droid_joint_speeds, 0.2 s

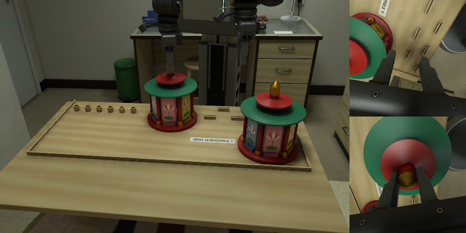R joints 115 -7 -114 75 -70 31 56, 549 14 215, 0 0 -100, -90 -44 0, 29. L joints 126 31 -119 108 -72 26 98, 508 249 258, 0 0 -100, -91 -43 0, 40. Torso joints 695. Base. Camera 1472 455 595, -79 -37 -49, -40 91 -4

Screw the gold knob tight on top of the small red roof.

[-0.01, 0.01, 0.03, 0.00, -0.04, -0.02, 2.07, 0.77, 0.01, 0.00, 0.00, 0.00, -0.01, 0.01, 0.00, 0.64, -0.005, 0.000, 0.000, 0.00]
